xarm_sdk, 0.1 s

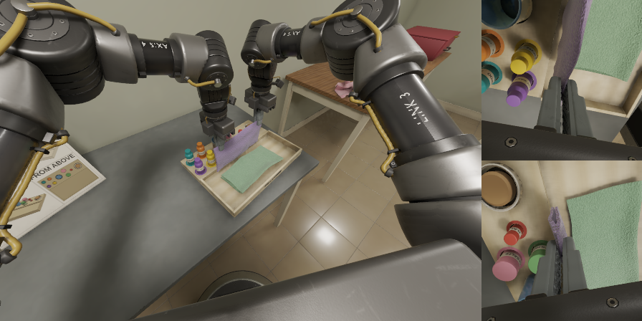R 659 -194 159, 0 0 -100, -83 -56 0, 4. L 547 -27 158, 0 0 -100, -83 -56 0, 4. Base. Head -11 49. Camera 127 -16 554, 65 -13 -75, -20 -98 0
right.set_servo_cartesian([659.2, -193.8, 159.0, -179.9, -0.2, -55.9])
right.set_gripper_position(35)
left.set_servo_cartesian([547.0, -27.2, 157.9, 180.0, 0.0, -55.8])
left.set_gripper_position(34)
base.move(0.0, 0.0, 0.0)
head.move(-11.5, 48.7)

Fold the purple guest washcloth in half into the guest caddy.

right.set_servo_cartesian([653.7, -196.8, 149.8, -179.9, -0.3, -55.7])
right.set_gripper_position(0)
left.set_servo_cartesian([540.6, -30.0, 148.7, 180.0, 0.0, -55.7])
left.set_gripper_position(0)
